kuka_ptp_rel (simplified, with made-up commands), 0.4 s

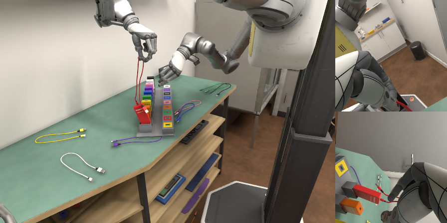R joints 22 27 -52 136 26 -63 -50, 479 40 1033, 72 27 -64, -35 94 0, 11, tips 15 31 135, 16 70 136, 7 47 80, -11 44 71. L joints 101 38 -110 81 -43 105 35, 495 131 1151, -16 15 -98, 94 -26 -19, 0, tips 19 -45 123, 20 -54 123, 7 -49 68, -11 -46 60. Torso joints 848. Base. Camera 127 865 1373, 33 -82 -48, -94 -35 -4

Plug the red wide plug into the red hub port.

R: GRIP(11.0)
L: PTP_REL {A1 0.20, A2 0.04, A3 0.10, A4 -0.09, A5 0.13, A6 0.27, A7 0.01}
